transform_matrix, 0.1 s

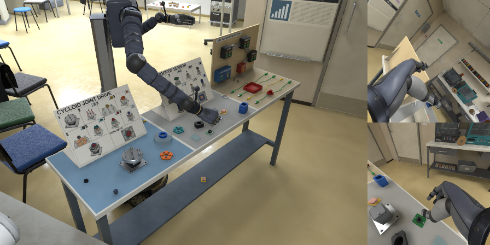R 452 -548 113, 36 46 -81, 81 -58 3, 16, tips 15 25 124, 15 69 125, 6 44 74, -10 40 66, -21 39 59. L 460 168 465, 35 -93 -7, -94 -35 -6, 96, tips 15 12 123, 21 -106 124, 4 -106 125, -13 -107 122, -28 -104 102. Base. Camera 8 -1783 963, 18 81 -56, 98 -21 1
right matrix: 0.459 0.812 0.361 0.452 0.669 -0.583 0.461 -0.548 0.585 0.030 -0.811 0.113; gripper: 0.016; thumb: 0.015 0.025 0.124; index: 0.015 0.069 0.125; middle: 0.006 0.044 0.074; ring: -0.010 0.040 0.066; little: -0.021 0.039 0.059
left matrix: -0.030 -0.935 0.353 0.460 -0.086 -0.349 -0.933 0.168 0.996 -0.058 -0.070 0.465; gripper: 0.096; thumb: 0.015 0.012 0.123; index: 0.021 -0.106 0.124; middle: 0.004 -0.106 0.125; ring: -0.013 -0.107 0.122; little: -0.028 -0.104 0.102
base: 0.000 0.000 0.000

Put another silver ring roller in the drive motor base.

right matrix: 0.459 0.811 0.362 0.451 0.668 -0.584 0.461 -0.549 0.585 0.030 -0.810 0.113; gripper: 0.017; thumb: 0.016 0.025 0.124
left matrix: -0.031 -0.935 0.353 0.460 -0.086 -0.349 -0.933 0.168 0.996 -0.059 -0.069 0.465
base: 0.000 0.000 0.069
